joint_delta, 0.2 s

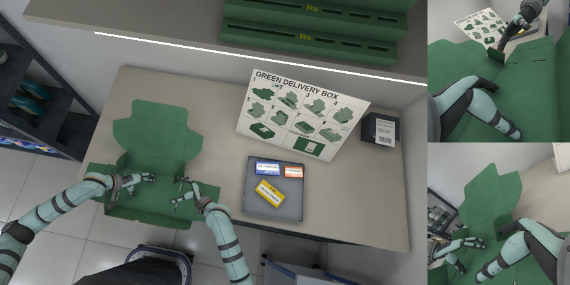R joints 26 42 -24 98 100 -50 68, 506 -116 932, -13 96 -24, 93 3 -36, 81, tips 13 -10 103, 18 88 105, 4 90 105. L joints 44 31 -41 94 75 -69 34, 497 28 866, -16 -25 -95, -77 64 -4, 81, tips 13 11 103, 18 -89 104, 3 -90 105. Torso joints 267. Base. Camera 384 -277 1861, 34 6 -94, 19 -98 1

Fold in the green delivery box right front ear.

R494520533454593463426500t499501500i500501500m499500500 L503498497493506495501500t500500500i500499499m499501501 B500500500
